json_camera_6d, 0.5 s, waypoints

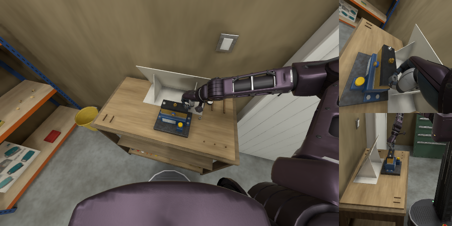R 88 -33 568, 0 55 84, -70 -60 39, 4, tips 13 29 104, 13 55 105, 6 37 53, -8 35 47, -18 35 42. Base. Head 0 57. Camera 653, 0 -54 -84
{"arm": {"position": [0.088, -0.033, 0.568], "rotation": [-0.717, 0.584, -0.381, -0.697, -0.599, 0.394], "gripper": 0.004, "thumb": [0.013, 0.029, 0.104], "index": [0.013, 0.055, 0.105], "middle": [0.006, 0.037, 0.053], "ring": [-0.008, 0.035, 0.047], "little": [-0.018, 0.035, 0.042]}, "base": [0.000, 0.000, 0.000], "head": [0.001, 0.997]}

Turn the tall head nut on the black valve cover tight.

{"arm": {"position": [0.087, -0.033, 0.568], "rotation": [-0.943, 0.279, -0.180, -0.332, -0.792, 0.512], "gripper": 0.008, "thumb": [0.013, 0.026, 0.104], "index": [0.013, 0.058, 0.105], "middle": [0.006, 0.037, 0.053], "ring": [-0.008, 0.034, 0.047], "little": [-0.018, 0.034, 0.043]}, "base": [0.000, 0.000, 0.000], "head": [-0.001, 0.997]}
